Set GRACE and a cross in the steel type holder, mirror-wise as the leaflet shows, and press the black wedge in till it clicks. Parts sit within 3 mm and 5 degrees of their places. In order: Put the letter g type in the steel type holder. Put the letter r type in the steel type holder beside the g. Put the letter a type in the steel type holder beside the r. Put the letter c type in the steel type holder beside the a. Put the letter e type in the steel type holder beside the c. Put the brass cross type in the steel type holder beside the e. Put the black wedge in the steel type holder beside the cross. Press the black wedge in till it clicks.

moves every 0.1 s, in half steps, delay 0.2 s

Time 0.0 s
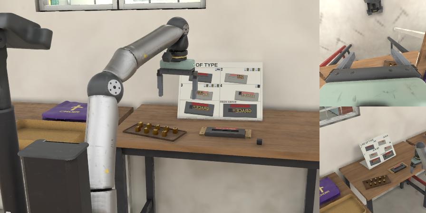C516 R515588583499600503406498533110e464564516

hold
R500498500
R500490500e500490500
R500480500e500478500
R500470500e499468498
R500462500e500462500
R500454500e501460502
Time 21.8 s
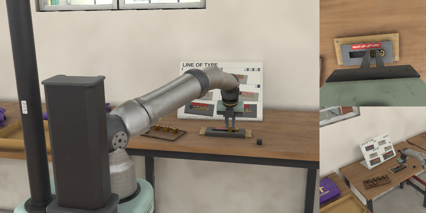C516 R575646666508594534597500477015e529573568

R502508499
R500504500
hold
hold
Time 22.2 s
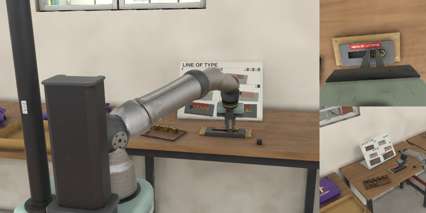C516 R575648666508594534597500477015e529574568

R500502500
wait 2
R500502500499500498510
R500502500499500498505
R502500499500500500500
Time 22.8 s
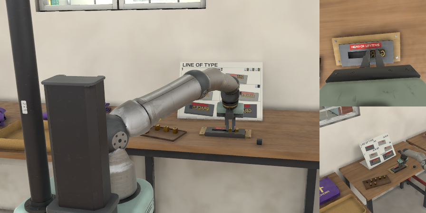C516 R575648666508594534597500477025e529574568

R502500499
R496484502
R490458503
R469444505500502500508
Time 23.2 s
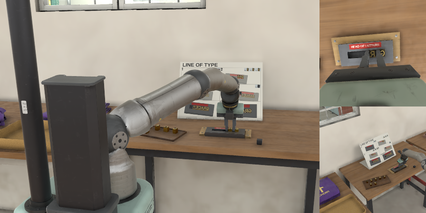C516 R575647666508594534597500477020e529573568

R433448509500506500500e484432490
R406464514498508501500
R397478514498508501500
R395488515500508500500
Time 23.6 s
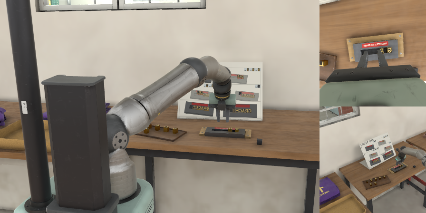C516 R565637668509594534597500475028e527564567

R395492515500508500500
R395494515498508501500
R394496516498508501500
R394498516500508500500
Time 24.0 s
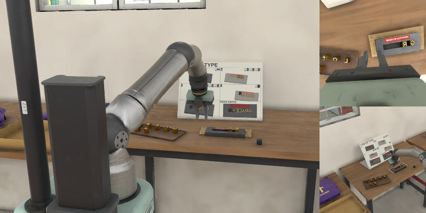C516 R541634671511594532595500468028e517551568

R394500516500510500500
R394502516500510500500e444484517
R395502515500508500500
R395504515500508500500
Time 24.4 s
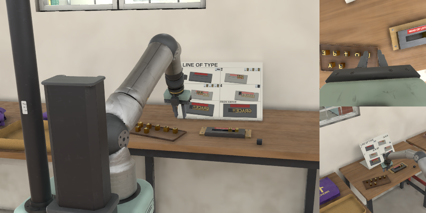C516 R515634675514594531592500461028e501544574

R393506514500508500500
R394508516500508500500
R395508515500508500500
R406512514500508500500
